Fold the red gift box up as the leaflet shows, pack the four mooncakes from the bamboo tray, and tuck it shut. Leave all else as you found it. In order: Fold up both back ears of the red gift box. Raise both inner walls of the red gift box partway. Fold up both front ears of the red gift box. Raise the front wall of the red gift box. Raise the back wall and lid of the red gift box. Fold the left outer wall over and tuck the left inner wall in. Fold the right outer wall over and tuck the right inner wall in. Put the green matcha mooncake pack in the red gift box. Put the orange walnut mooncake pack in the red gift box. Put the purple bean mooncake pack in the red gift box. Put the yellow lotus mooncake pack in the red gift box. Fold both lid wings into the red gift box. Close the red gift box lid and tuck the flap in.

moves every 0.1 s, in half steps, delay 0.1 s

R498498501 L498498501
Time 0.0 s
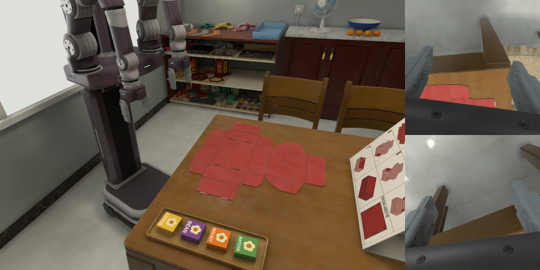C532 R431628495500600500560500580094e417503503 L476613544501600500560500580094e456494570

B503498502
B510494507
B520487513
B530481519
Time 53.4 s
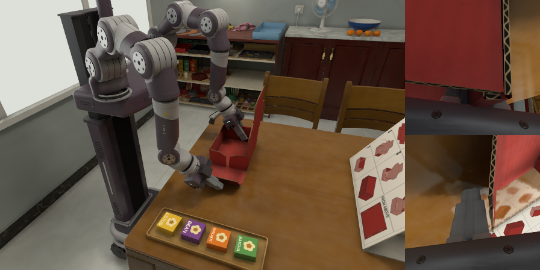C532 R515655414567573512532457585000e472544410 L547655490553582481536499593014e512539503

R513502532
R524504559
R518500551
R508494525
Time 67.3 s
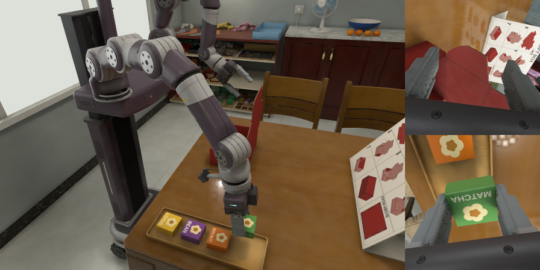C532 R524639367513599496532500595055e478535408 L547609517569557455553418478080e504508543

R475482609502506506497
R474484607504504505497
R474484607503504503497
R474484607501502504497
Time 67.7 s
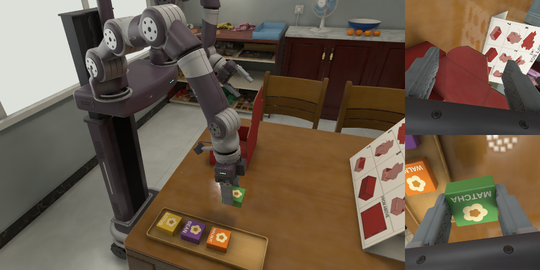C532 R520636387511599496535500594055e479525417 L547609517569557455553418478080e504508543

R477484608501500504497
R481486609502498506497
R488488608501496504497
R498490607501496502497
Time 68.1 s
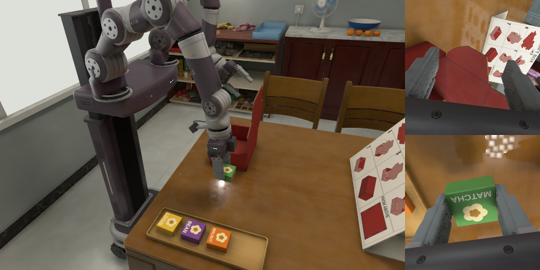C532 R516633413508600496536501593055e480514433 L547609517569557455553418478080e504508543

R507492607500498500497
R515496608500498500497
R524498607499498498497
R527500605499498496497
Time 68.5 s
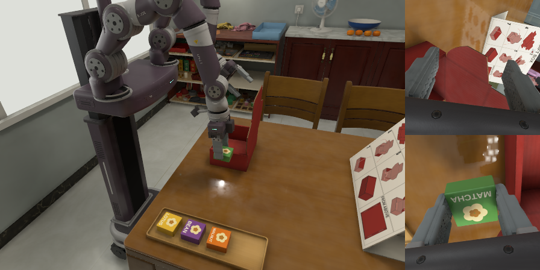C532 R518632433509600495534502594055e482512444 L547609517569557455553418478080e504508543

R530498607500498496497
R530498607
R529500605500500496497
R528500603500502496497
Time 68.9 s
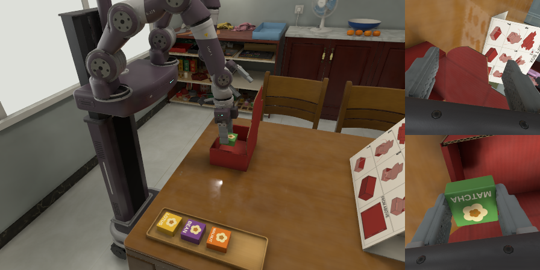C532 R525632458511599494533502594055e485514463 L547609517569557455553418478080e504508543

R527498599502502495500
R520498576502502495497
R513500549503502497497
R505500524
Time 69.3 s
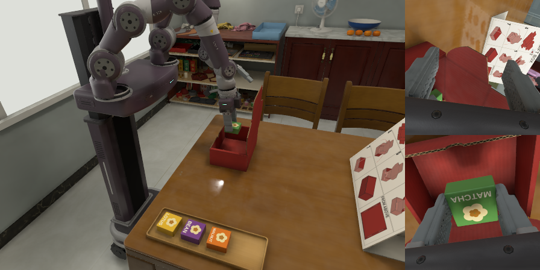C532 R530632475514599494535501594055e485516472 L547609517569557455553418478080e504508543

hold
hold
hold
hold
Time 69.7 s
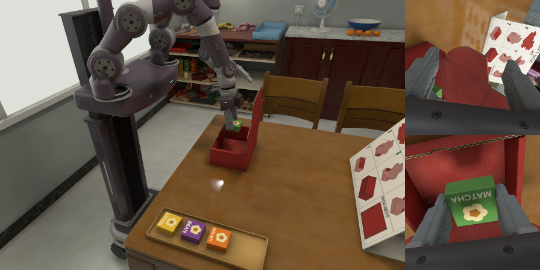C532 R531632478514599495535500594055e485517473 L547609517569557455553418478080e504508543

hold
R526512494
R551530488499500498500
R556546488
R546556490
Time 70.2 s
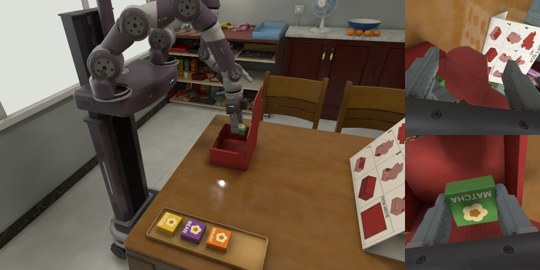C532 R538636477514599495535500594055e489521472 L547609517569557455553418478080e504508543

R526562494
R509564496
R501552497
R503538497499500498500
